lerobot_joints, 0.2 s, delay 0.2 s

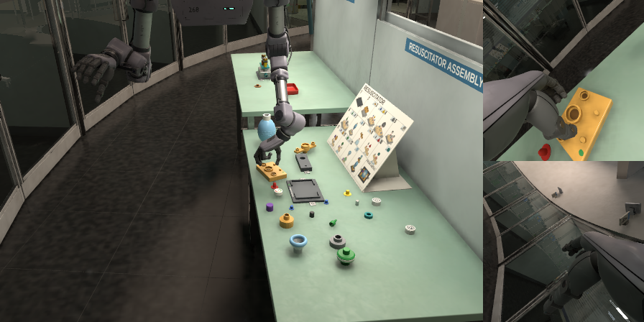R joints -20 14 135 -23 -36 16, 450 -344 547, 69 -31 -65, 71 12 69, 96, tips 15 -12 123, 26 105 124, 5 106 125, -16 106 122, -40 102 103. L joints -39 6 88 48 -62 -124, 0 208 61, 1 0 -100, 15 99 0, 57, tips 15 -11 125, 24 -83 125, 5 -82 125, -11 -40 66, -27 -38 59. Torso joints 718. Base. Camera 1662 25 916, -89 4 -45, 5 100 -2
{"right_j1.pos": -20.1, "right_j2.pos": 13.9, "right_j3.pos": 134.9, "right_j4.pos": -22.5, "right_j5.pos": -36.0, "right_j6.pos": 15.7, "right_grip.pos": 100, "right_thumb_x.pos": 15.0, "right_thumb_y.pos": -12.1, "right_thumb_z.pos": 123.1, "right_index_x.pos": 25.9, "right_index_y.pos": 105.4, "right_index_z.pos": 124.4, "right_middle_x.pos": 5.0, "right_middle_y.pos": 106.3, "right_middle_z.pos": 125.3, "right_ring_x.pos": -16.1, "right_ring_y.pos": 106.2, "right_ring_z.pos": 121.7, "right_little_x.pos": -39.7, "right_little_y.pos": 102.0, "right_little_z.pos": 103.2, "left_j1.pos": -39.2, "left_j2.pos": 5.8, "left_j3.pos": 87.5, "left_j4.pos": 48.1, "left_j5.pos": -62.3, "left_j6.pos": -124.2, "left_grip.pos": 59, "left_thumb_x.pos": 14.9, "left_thumb_y.pos": -10.8, "left_thumb_z.pos": 124.5, "left_index_x.pos": 23.7, "left_index_y.pos": -82.6, "left_index_z.pos": 125.2, "left_middle_x.pos": 5.0, "left_middle_y.pos": -82.0, "left_middle_z.pos": 125.2, "left_ring_x.pos": -11.3, "left_ring_y.pos": -40.4, "left_ring_z.pos": 66.4, "left_little_x.pos": -27.1, "left_little_y.pos": -37.7, "left_little_z.pos": 59.5, "t1.pos": 717.7, "forward.pos": 0.0, "left.pos": 0.0, "turn_left.pos": 0.0}

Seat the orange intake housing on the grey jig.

{"right_j1.pos": -20.0, "right_j2.pos": 13.9, "right_j3.pos": 134.9, "right_j4.pos": -22.5, "right_j5.pos": -36.0, "right_j6.pos": 15.7, "right_grip.pos": 100, "right_thumb_x.pos": 15.0, "right_thumb_y.pos": -12.0, "right_thumb_z.pos": 123.1, "right_index_x.pos": 25.9, "right_index_y.pos": 105.4, "right_index_z.pos": 124.4, "right_middle_x.pos": 5.0, "right_middle_y.pos": 106.3, "right_middle_z.pos": 125.3, "right_ring_x.pos": -16.1, "right_ring_y.pos": 106.2, "right_ring_z.pos": 121.8, "right_little_x.pos": -39.7, "right_little_y.pos": 102.0, "right_little_z.pos": 103.2, "left_j1.pos": -38.3, "left_j2.pos": 5.8, "left_j3.pos": 85.8, "left_j4.pos": 48.4, "left_j5.pos": -61.8, "left_j6.pos": -125.0, "left_grip.pos": 55, "left_thumb_x.pos": 14.9, "left_thumb_y.pos": -13.7, "left_thumb_z.pos": 124.5, "left_index_x.pos": 23.7, "left_index_y.pos": -78.6, "left_index_z.pos": 125.2, "left_middle_x.pos": 5.0, "left_middle_y.pos": -79.0, "left_middle_z.pos": 125.2, "left_ring_x.pos": -11.3, "left_ring_y.pos": -40.4, "left_ring_z.pos": 66.5, "left_little_x.pos": -27.1, "left_little_y.pos": -37.0, "left_little_z.pos": 59.1, "t1.pos": 717.6, "forward.pos": -0.3, "left.pos": 0.1, "turn_left.pos": 0.0}
